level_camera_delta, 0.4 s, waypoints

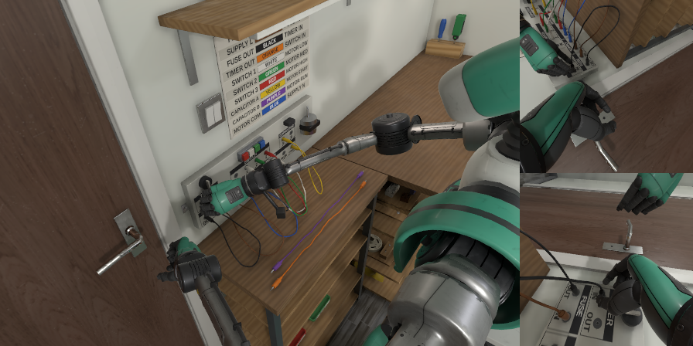R -205 658 683, -68 56 48, -64 -13 -76, 11, tips 15 29 124, 15 66 126, 6 44 75, -10 40 66, -21 39 60. L -274 647 469, -84 52 15, -35 -32 -88, 8, tips 15 -30 125, 16 -63 126, 6 -43 74, -10 -40 66, -22 -39 60. Base. Camera 831, -6 63 78, 100 9 0

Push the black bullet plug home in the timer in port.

R494502506500500500501t500499500i500500500m500499499r500501499l500500500 L501500500500500500499t500501500i499499500m500500500r500500500l500500500 B500500500
